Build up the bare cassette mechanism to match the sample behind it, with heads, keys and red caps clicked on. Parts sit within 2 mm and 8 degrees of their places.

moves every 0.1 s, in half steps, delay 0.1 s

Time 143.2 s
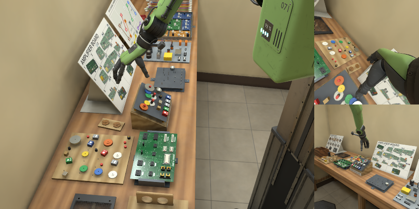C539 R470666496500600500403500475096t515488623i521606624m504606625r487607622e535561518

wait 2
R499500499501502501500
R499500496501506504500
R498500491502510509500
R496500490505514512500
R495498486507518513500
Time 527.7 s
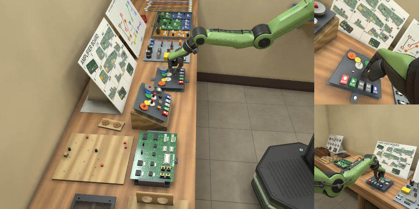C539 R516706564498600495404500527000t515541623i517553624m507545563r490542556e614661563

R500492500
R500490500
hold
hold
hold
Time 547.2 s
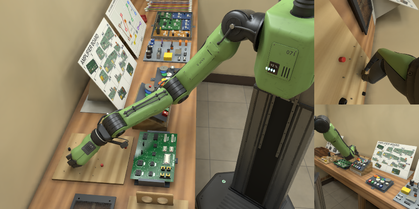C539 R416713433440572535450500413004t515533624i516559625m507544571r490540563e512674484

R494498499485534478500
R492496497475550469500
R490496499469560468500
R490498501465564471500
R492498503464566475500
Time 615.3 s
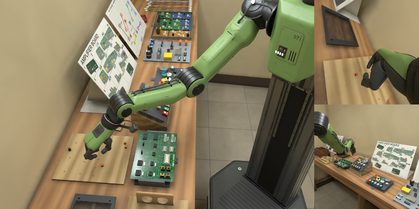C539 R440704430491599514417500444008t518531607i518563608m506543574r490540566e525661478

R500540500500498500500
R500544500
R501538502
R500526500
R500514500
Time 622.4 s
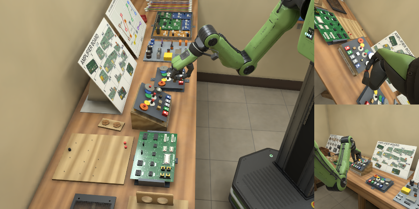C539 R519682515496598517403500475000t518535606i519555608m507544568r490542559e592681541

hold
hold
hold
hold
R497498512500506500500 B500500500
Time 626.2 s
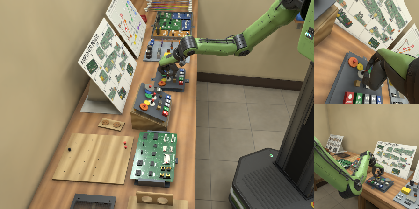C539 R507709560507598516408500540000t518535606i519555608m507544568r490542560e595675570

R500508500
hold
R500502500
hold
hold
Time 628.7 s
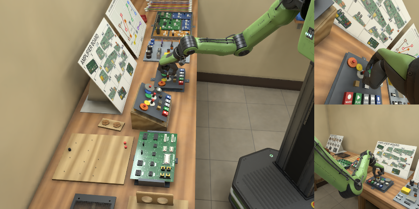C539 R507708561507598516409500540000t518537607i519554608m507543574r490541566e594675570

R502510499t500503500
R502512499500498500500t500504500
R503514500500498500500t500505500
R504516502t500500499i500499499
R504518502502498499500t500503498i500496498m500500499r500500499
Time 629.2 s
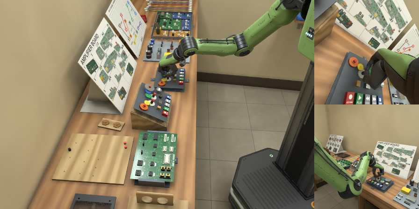C539 R507709560506599516408499539000t518540606i520552608m507543574r490541566e595675570

R504520502500498497500t501505497i501493497m500500497r500500497
Rt501507497i501493497
R504516505500500497500m500500497r500500497
R505516506m500500497r500500497
Rm500500497
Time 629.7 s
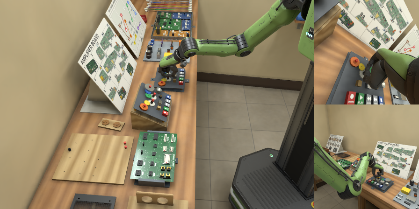C539 R507710560505599516407499537000t517540605i520551606m507543571r490541563e595675570

Rm500500497r500500497
Rm500500497
Rm500500497r500501497
R505518506m500500497r500501497
R506520508m500500497
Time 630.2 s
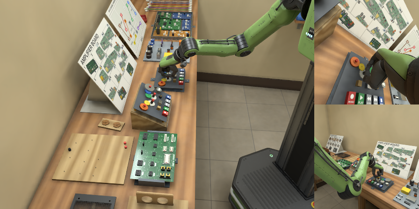C539 R507710560505599516407499537000t517540605i520551606m507544566r490541559e596675570

R506522508500500497500m500501498r500501498
R506526508
R506526508500500497500m500501499r500501499
R507526510
R507526510
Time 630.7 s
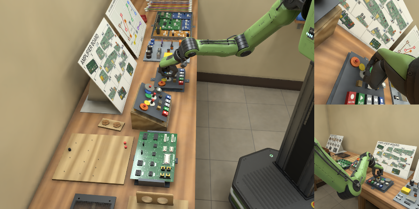C539 R507710559504599516407498536000t517540604i520551605m507545563r490543556e596675570

hold
hold
hold
R507522510
R506516511
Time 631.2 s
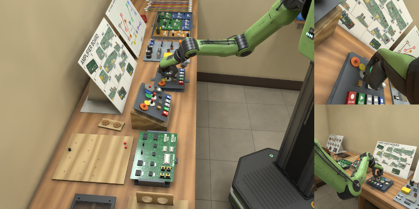C539 R507710559504599516407498536000t517540604i520551605m507545563r490543555e596675570

R504512509
R504508509500504497500
R504504509
R502500509500504497500
R502496506
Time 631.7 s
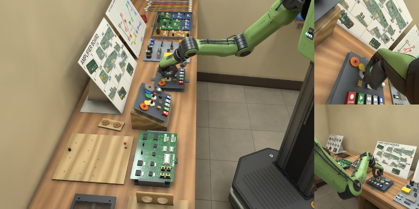C539 R507710560506599516407499538000t517540605i520551606m507545563r490543555e595675570

R501494504500504500500
R500492503500502500500
R500494500
R500502497
R502512499500498500500
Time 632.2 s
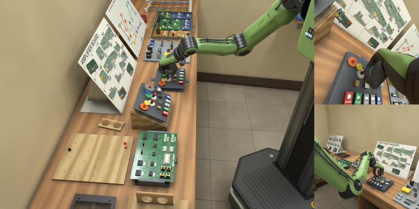C539 R507708561507598516408500540000t517540606i519550607m507545563r490543555e595675570

R503514500
R503514500500498500500
R503518500t501505498i501495498m500501499r499501499
R504522502500496497500t501500500i500499500r500501500
R504528502t501504499i501496499m500500502r500499502
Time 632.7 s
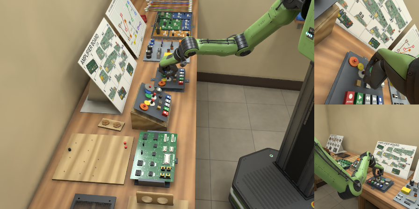C539 R507710560505599516408499538000t517540605i520551606m507545562r490543555e596675570

R505532504500498497500t501507497i501493497r500499502
R505534504500498497500i501493498m500499501
R506538505r500501499
R506540505
hold
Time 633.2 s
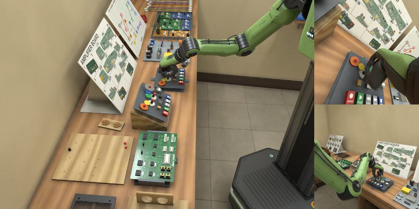C539 R507710560503599516406497535000t517540604i520551605m507545563r490543556e596675570

hold
Rt502506499
R507536510501500494500
hold
hold
R507526510500504493500
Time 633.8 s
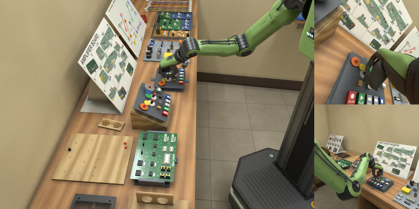C539 R507710559503599516406497535000t517540603i520551605m507545563r490543556e596676570

R504514509501506494500
R503502510501506494500
R502490509500506497500
R500484507500506497500
R501476504500506500500
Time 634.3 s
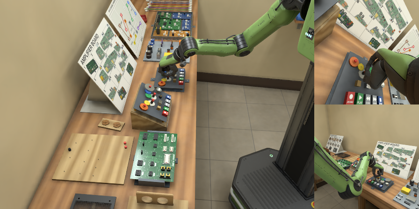C539 R507709560506599516408499539000t517540605i520550607m507545563r490543556e595675570

R500464500500508500500t502503498i500498498m500500502r500499502
R500450500500510500500t501496501i499507500m499500506r500497506
R500430500502512499500t501491502i498513501m499501508r500499507
R500414500502512499500t500491502i498512501m500500506r500497507
R499408498505504496500m500500502r500499505
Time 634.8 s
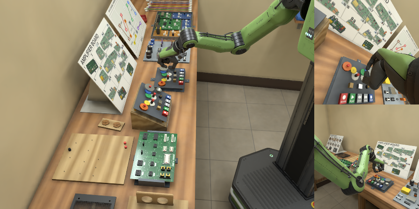C539 R507694561508598516412499547005t518533607i519561607m506545571r490541563e589671570

R499416498509492496500t500498499m500500502
R500450500511484494500
R500482500509484496500m500500502
R500500500505490496500
Rm500499501
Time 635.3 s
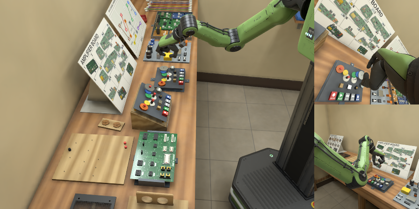C539 R507682561509597524408499539008t518531606i518563608m506544573r490540566e584668570

Rm500499501
hold
Rm500500501 B501500501
B507500506
B518500516
B531501529
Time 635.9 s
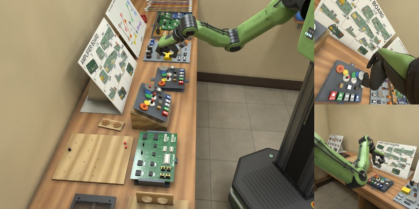C539 R506682559509597524407499538008t518531606i518563608m506544574r490540566e581668567

R494504495502498499500 B544502540
B554502549
B561503553
R499500498 B565503558
B567504560
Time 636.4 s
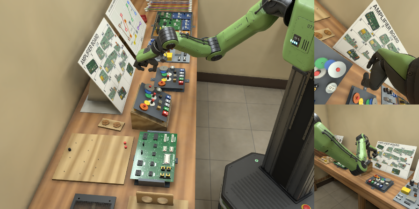C539 R479683527506597525403500524008t518531606i518563608m506544574r490540566e554668548

B566504558
B561503554
B554502546
B544502539
B532501530
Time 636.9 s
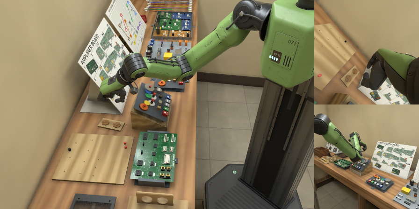C539 R447683471501596526400500503008t518531606i518563608m506544574r490540566e514668505

B519501517
R503498505
hold
hold
hold
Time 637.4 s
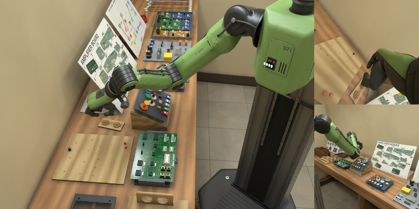C539 R443682461499596526400499499008t518531606i518563608m506544574r490540566e510668499

hold
hold
hold
hold
hold
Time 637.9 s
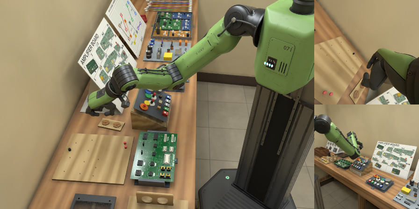C539 R443683460499597526400499498008t518531606i518563608m506544574r490540566e510668499

R500500498
hold
R485498497500498500500
R465498492
R439498485500494498500
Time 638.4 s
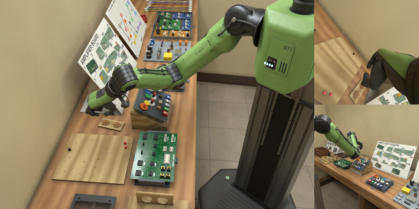C539 R442682460499597526400499498008t518531606i518563608m506544574r490540566e510668499

R421500479500490500500
R408512476500486500500
R402526478500484500500
R409548480500482502500
R424564481499482502500
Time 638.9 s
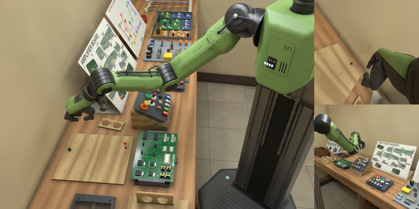C539 R421685455498597526401501489008t518531606i518563608m506544574r490540566e502662488

R443572487499484502500
R461566491499488502500
R478554495500490502500
R487540497
R493524497500496502500
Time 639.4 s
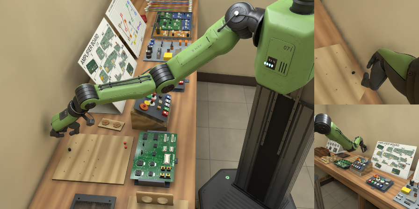C539 R407701452494597526403501476008t518531606i518563608m506544574r490540566e499657479

hold
hold
hold
R500510498500498500500
R499524494500496500500
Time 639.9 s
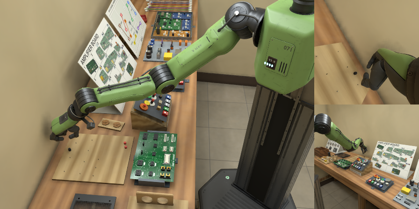C539 R407704452493597525403500475008t518531606i518563608m506544574r490540566e499657479

R499538494500494500500
R499544496500494500500
R500540498
R500528500500498500500
R500514500500498500500
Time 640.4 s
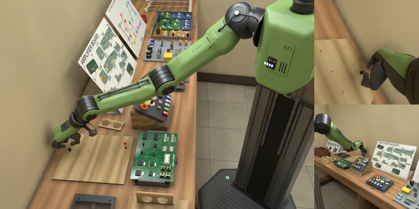C539 R406713451493597525404500471008t518531606i518563608m506544574r490540566e499657477

R502506500
hold
hold
R500508498500498500500
R499514496
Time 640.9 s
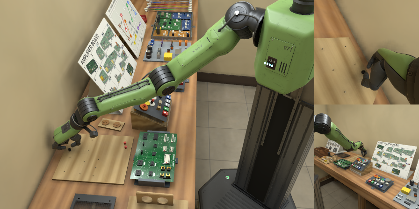C539 R406714451492597525405500470008t518531606i518563608m506544574r490540566e499657477

R499516496500498500500
R499512496500498500500
R500510498500498500500
R500506500
hold
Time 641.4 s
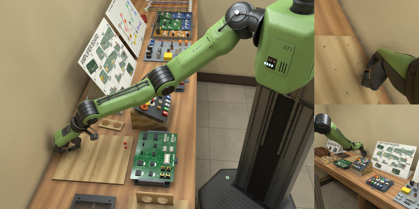C539 R406718450492597525405500468008t518531606i518563608m506544574r490540566e499656475

hold
hold
Rt500505500i500495500
hold
hold
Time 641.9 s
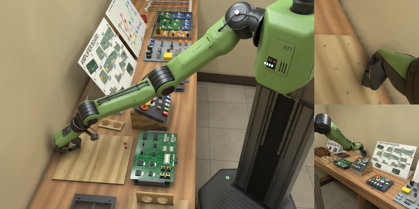C539 R406718450492597525405500468004t518533606i518561608m506544574r490540566e499657475

Ri501495500
Ri501495500
Rt500501500i501495500
Rt500499499i500499499
Rt500502498i500498498m500500498r500500498
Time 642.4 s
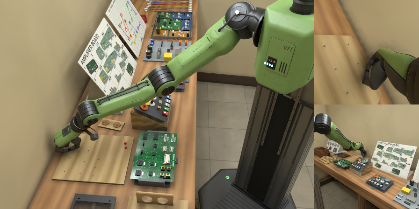C539 R406718450492597525405500468000t517535607i519556608m506544574r490540566e499656475

Rm500500497r500500497
Rt501504498i501497498m500500497
Rm500500497r500500497
Rm500500497r500500497
Ri500497499m500500497
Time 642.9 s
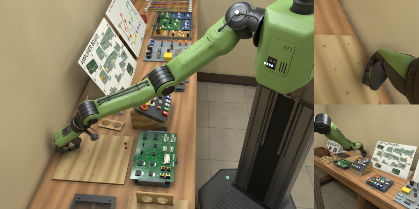C539 R406718450492597525405500468000t517535606i519556607m506544570r490540561e499657475

R500498498m500500497r500501497
R500496498
R500490500m500500497r500501498
R500484500500502500500
R502474500500504500500i501496498m500501498r500501499
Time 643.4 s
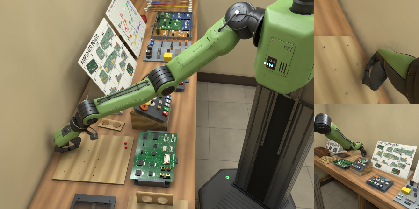C539 R406716450492597525405500469000t518535606i519556608m506544566r490541558e499657476

R503462497
R505444495500504500500
R508426492500506500500
R511410487500506500500
R515400484
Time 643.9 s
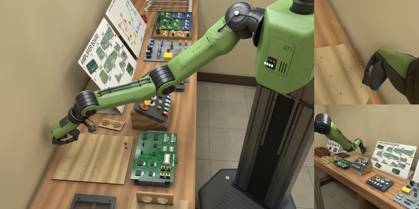C539 R408701448493597525404500473000t518535606i519556608m506545565r490542558e499658478

R517394477
R522392472500498500500
R529396466500494500500
R536402459500490500500
R543414449500486498500
